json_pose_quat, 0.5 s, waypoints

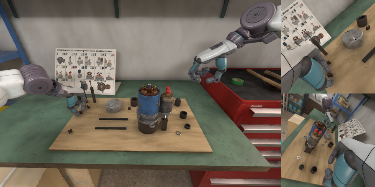R 734 -251 206, 0 0 -100, 23 97 0, 7, tips 24 39 134, 26 78 136, 9 54 93. L 751 324 33, 0 0 -100, -97 25 0, 7, tips 21 -38 154, 24 -78 155, 9 -54 93. Base. Camera 256 2 437, 86 2 -52, 2 -100 0
{"right": {"position": [0.734, -0.251, 0.206], "rotation": [0.000, 0.115, 0.993, -0.002], "gripper": 0.007, "thumb": [0.024, 0.039, 0.134], "index": [0.026, 0.078, 0.136], "middle": [0.009, 0.054, 0.093]}, "left": {"position": [0.751, 0.324, 0.033], "rotation": [0.002, -0.614, 0.789, -0.001], "gripper": 0.007, "thumb": [0.021, -0.038, 0.154], "index": [0.024, -0.078, 0.155], "middle": [0.009, -0.054, 0.093]}, "base": [0.000, 0.000, 0.000]}

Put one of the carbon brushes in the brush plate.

{"left": {"position": [0.751, 0.325, 0.033], "gripper": 0.000, "thumb": [0.022, -0.048, 0.154], "index": [0.025, -0.068, 0.155]}}
